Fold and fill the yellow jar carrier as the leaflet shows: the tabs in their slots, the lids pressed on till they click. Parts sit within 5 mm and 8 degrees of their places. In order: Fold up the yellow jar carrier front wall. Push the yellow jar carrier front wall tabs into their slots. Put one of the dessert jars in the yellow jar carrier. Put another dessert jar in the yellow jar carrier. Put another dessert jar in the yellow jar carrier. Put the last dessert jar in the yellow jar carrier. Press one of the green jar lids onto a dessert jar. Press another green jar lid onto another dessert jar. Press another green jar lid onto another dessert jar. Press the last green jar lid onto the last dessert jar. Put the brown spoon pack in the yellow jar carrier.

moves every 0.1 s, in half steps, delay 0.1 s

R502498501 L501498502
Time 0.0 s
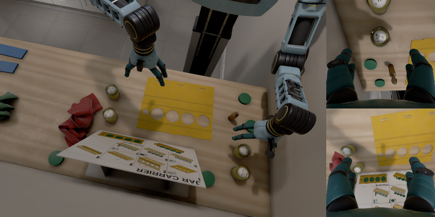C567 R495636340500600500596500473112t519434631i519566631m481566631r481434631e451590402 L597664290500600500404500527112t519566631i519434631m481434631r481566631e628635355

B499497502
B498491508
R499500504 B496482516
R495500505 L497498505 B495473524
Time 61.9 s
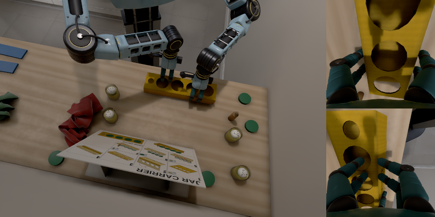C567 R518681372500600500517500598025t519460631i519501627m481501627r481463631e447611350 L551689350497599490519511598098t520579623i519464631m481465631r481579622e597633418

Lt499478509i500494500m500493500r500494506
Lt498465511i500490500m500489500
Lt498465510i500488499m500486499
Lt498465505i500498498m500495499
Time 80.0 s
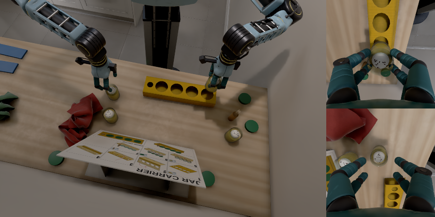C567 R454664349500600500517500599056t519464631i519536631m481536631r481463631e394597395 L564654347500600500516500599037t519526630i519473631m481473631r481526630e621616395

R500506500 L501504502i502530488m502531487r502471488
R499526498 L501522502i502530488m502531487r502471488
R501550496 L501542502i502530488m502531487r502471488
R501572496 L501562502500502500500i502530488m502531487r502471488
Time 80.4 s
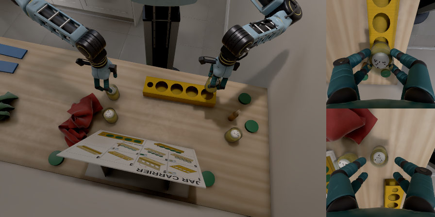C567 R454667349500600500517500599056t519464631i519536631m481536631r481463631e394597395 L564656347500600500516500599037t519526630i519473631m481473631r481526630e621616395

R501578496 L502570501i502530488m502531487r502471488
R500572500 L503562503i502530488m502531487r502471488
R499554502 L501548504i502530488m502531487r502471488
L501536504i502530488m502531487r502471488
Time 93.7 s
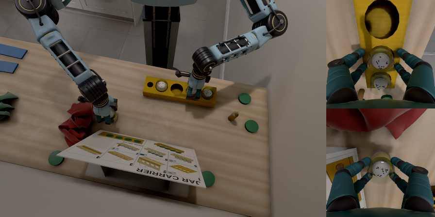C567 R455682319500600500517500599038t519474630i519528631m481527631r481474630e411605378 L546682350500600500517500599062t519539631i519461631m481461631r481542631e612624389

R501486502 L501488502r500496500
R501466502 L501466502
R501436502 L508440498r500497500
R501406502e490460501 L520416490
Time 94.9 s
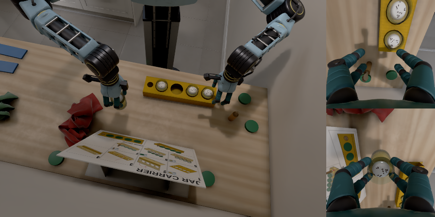C567 R471654326500600499517501599037t519474630i519528631m481527631r481474630e412594376 L572664335499600500510500599062t518539631i519461631m481461631r481539631e622613394

R624498560 L623498434499492498500e505480497
R624498560 L623498434498492499500
R624498560 L623502434498492499500
R624498560e593496467 L620508437498490499500
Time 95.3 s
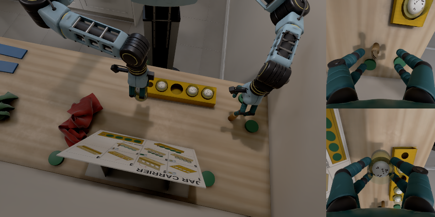C567 R492654336499600500517501599037t519474630i519528631m481527631r481474630e423595369 L593664323499600501505499600062t518539631i519461631m481461631r481539631e623610394

R624498560e597498474 L607524442
R621498559 L585552454497494497500
R615510556 L558572470497496497500
R598530550 L531582485
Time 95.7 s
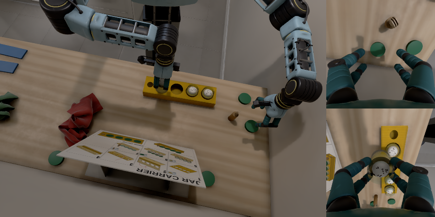C567 R514654345499600500517500599037t519474630i519528631m481527631r481474630e440594364 L612668313498600501501499600062t518539631i519461631m481461631r481539631e620609389

R572550539 L511566495
R546562525 L500540500
R521556515 L496516501
R506534507
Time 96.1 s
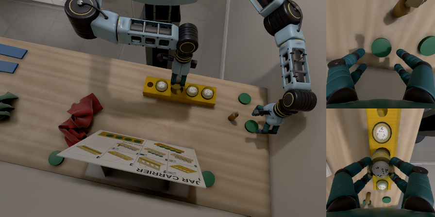C567 R528661352499600500517500599037t519474630i519528631m481527631r481474630e453598363 L616680311499600500500500600062t518539631i519461631m481461631r481539631e616613387

hold
hold
hold
hold
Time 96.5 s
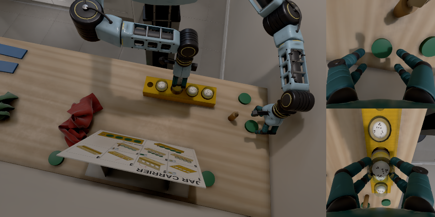C567 R529666353500600500517500599037t519474630i519528631m481527631r481474630e454600364 L616681311500600500500500600062t518539631i519461631m481461631r481539631e615613387

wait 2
R494498502 L495496503
Rt499519494i501468487m501470488r501528489
Ri501468487m501470488r501528489
Ri501468487m501470488r501528489
Ri501468487m501470488r501528489
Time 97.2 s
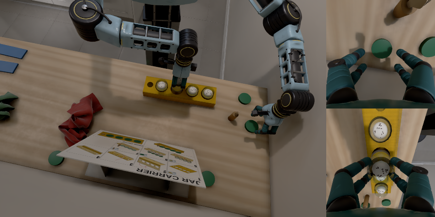C567 R529666353500600500517500599037t519474630i519528631m481527631r481474630e453600364 L616680311500600500500500600062t518539631i519461631m481461631r481539631e616613387

Ri501468487m501470488r501528489
Ri501468487m501470488r501528489
R497504503i501468487m501470488r501528489 L495506505
R497518503i501468487m501470488r501528489 L493522506
R499528502i501468487m502470488r502528489 L491542506
R499532502i502468487m502470488r502528489 L491556506
R499538502i502468487m502470488r502528489 L491556506
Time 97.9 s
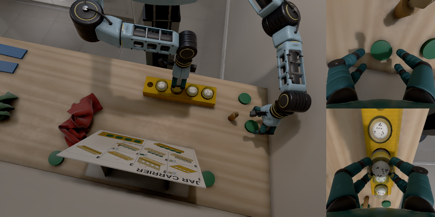C567 R529668353500600500517500599037t519474630i519528631m481527631r481474630e454602364 L616684311500600500500500600062t518539631i519461631m481461631r481539631e615614387

R497546503i502468487m502470488r502528489 L495546505
R497552503i502468487m502470488r502528489 L497530505499500498500
R497552503i502468487m502470488r502528489 L497514503
R499540502i502468487m502470488r502528489
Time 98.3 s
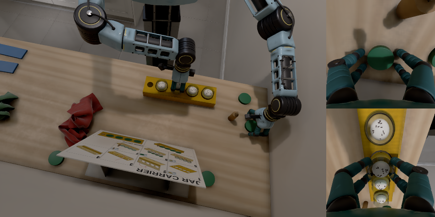C567 R529676353500600500517500599037t519474630i519528631m481527631r481474630e455605365 L615692311500600500500500600062t518539631i519461631m481461631r481539631e612617386

R499522502i502468487m502470488r502528489
Ri502468487m502470488r502528489
Ri502468487m502470488r502528489
Ri502468487m502470488r502528489 Lt501500500
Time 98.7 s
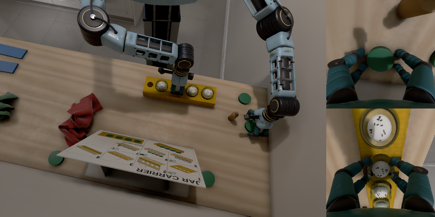C567 R529681353500600500517500599037t519474630i519528631m481527631r481474630e455608365 L615693312500600500499500600062t518539631i519461631m481461631r481539631e611618386

Ri502468487m502470488r502528489
Rt499515496i501475491m501477492r501522493 Lt500494500i500506500m500506500r500494500
Rt500505499i501491498m501492498r501508498 Lt500488500i500512500m500512500r500488500
Rt500499500i500501500m500501500r500499500 Lt500488500i500512500m500512500r500488500
R499500502t500497500i500503500m500503500r500497500 L499500502t500488500i500512500m500512500r500488500
Rt500496500i500505500m500505500r500496500 Lt500495499i500508499m500508499r500492499
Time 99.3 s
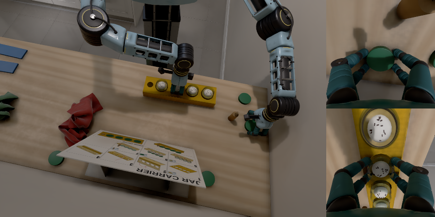C567 R529681353500600500517500599040t519472630i519529631m481528631r481473630e455608365 L615693312500600500500500600046t519531631i519469631m481468631r481531631e611618386

Rt500492500i500508500m500508500r500491500 Lt500483495i500528491m500528491r500473491
R498500501t500492500i500509500m500507500r500490500 Lt500471488i500544478m500545478r500457479
Rt499495500i500508500r500494500 Lt500468486i500548473m500549473r500453474
Ri500506500
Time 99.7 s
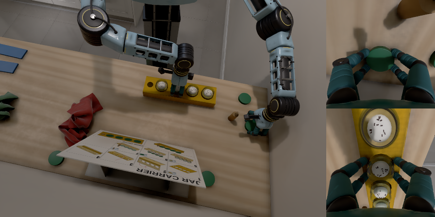C567 R529681353500600500517500599054t519465631i519535631m481535631r481465630e456608365 L615693311500600500499500600040t519527630i519471631m481471631r481528631e611618386

Rr500500501
R499498502t500500501 L499496504t498471487m500547474
R499482502i500499501 L499478504
R497464503i500497500m500500501 L499452502
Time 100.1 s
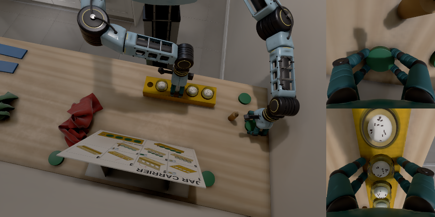C567 R529681352500600500517500599061t518463631i519540631m481536631r481463631e455608365 L615693311500600500500500600039t520526630i519471631m481471631r481528630e612618386

R490438503 L499416502
R478422504i500497500 L495390505
R455422504 L488378516
R433436504i500499500 L475384530
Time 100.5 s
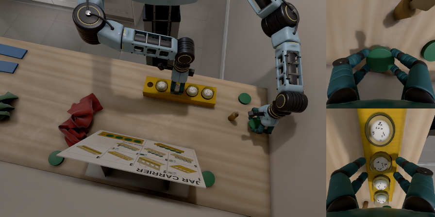C567 R528673353500600500517500599058t518463631i519538631m481536631r481463631e453604364 L615682311500600499500501600039t520526630i519471631m481471631r481528630e616614388

R412458503 L454408552502504501500e541472537
R400478504 L433438576502508501500e543478546
R406490505 L415468593502512501500e541486551
R421496505 L403486601502512501500
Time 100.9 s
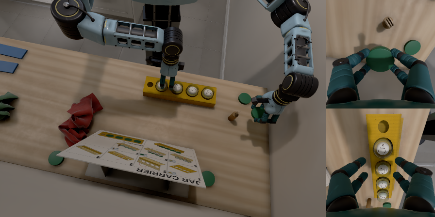C567 R515665353501600499517501599057t518463631i519537631m481536631r481463631e439599365 L609666318500600499501501600039t520526630i519471631m481471631r481528630e623609394

R449500503502500501500 L393496595502512501500
L387500588502512501500
L378500576502512501500
L375500567502512501500
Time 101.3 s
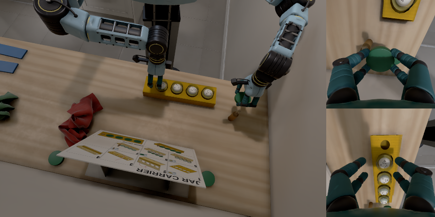C567 R505664353500600500517500599057t518463631i519536631m481536631r481463631e430598367 L592664334501600499508501600039t520526630i519471631m481471631r481528630e628608402

L377500558502510501500
L387502549502508501500
L413514538502506501500
L440526524501506502500
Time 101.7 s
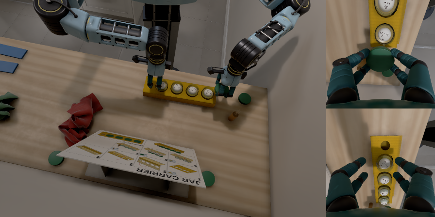C567 R505664353500600500517500599057t518463631i519536631m481536631r481463631e430598367 L572664344501600500514500599039t520526630i519471631m481471631r481528630e625612398

R499498502 L469524515
L488514507501502502500
hold
hold
